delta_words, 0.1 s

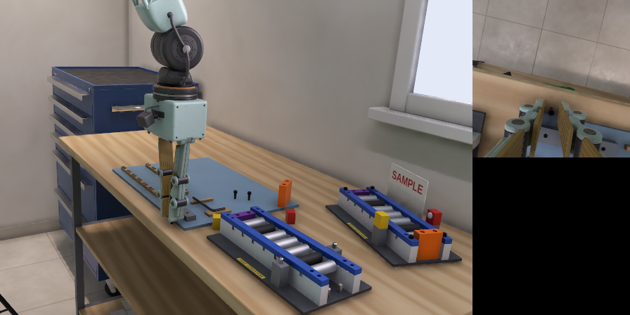R -116 390 945, -1 100 0, -62 0 78, 22. Base. Camera 429, 2 27 96, 100 -6 0

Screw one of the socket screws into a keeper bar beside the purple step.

R right 0 tipaway 0 close 22 B500500500
